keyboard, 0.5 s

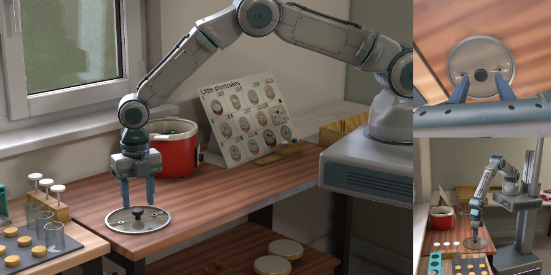R -166 611 1407, 1 100 1, 90 -1 44, 49. Base. Camera 1343, 0 31 95, 100 1 0

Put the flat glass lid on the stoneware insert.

> a2 f25 s1
